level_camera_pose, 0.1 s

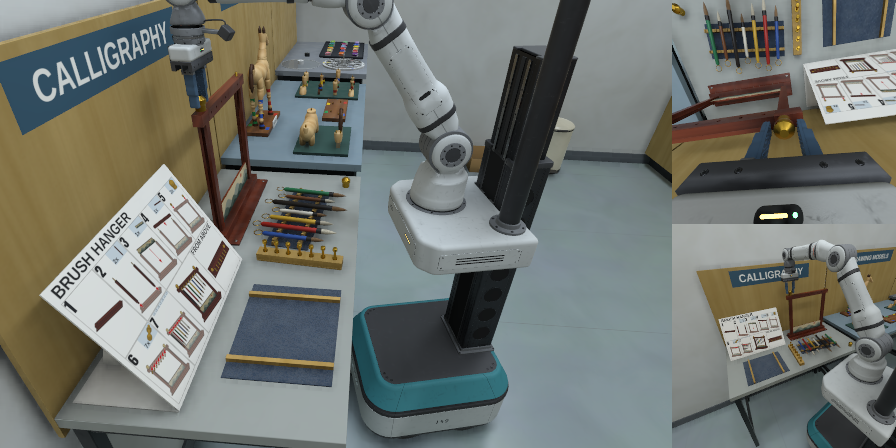R -302 305 942, 0 100 0, -14 0 -99, 37. Base. Camera 687, 1 56 83, 100 -2 0
R425576486500600500486500401037 B500500500

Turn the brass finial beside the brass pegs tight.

R425576486500600500486500401000
